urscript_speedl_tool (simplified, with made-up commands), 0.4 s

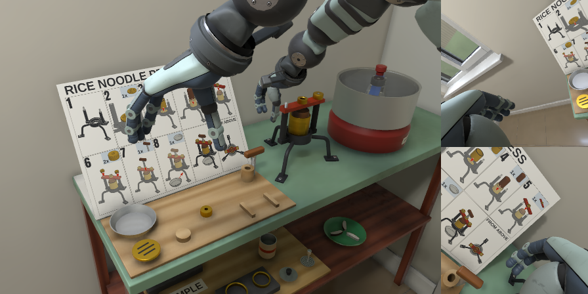R 116 390 802, 0 100 1, -41 -1 91, 35, tips 12 15 104, 20 63 105, 6 63 105, -9 34 56. L -43 227 401, 0 100 0, 95 0 -32, 81, tips 13 10 103, 18 -89 104, 3 -89 105, -11 -90 102. Base. Camera 582, 1 52 86, 100 -2 0

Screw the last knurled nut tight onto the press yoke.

right: speedl(in_tool([0.168, -0.052, 0.084, 0.01, 0.01, -0.96]), a=5)
right: rq_move(145)
right: set_thumb([0.000, 0.000, 0.000])
right: set_index([0.000, 0.000, 0.000])
right: set_middle([0.000, 0.000, 0.000])
right: set_ring([0.000, 0.000, 0.000])
left: speedl(in_tool([0.000, 0.000, 0.000, 0.00, 0.00, 0.00]), a=5)
left: rq_move(0)
left: set_thumb([0.000, 0.000, 0.000])
left: set_index([0.000, 0.000, 0.000])
left: set_middle([0.000, 0.000, 0.000])
left: set_ring([0.000, 0.000, 0.000])
set_base([0.000, 0.000, 0.000])
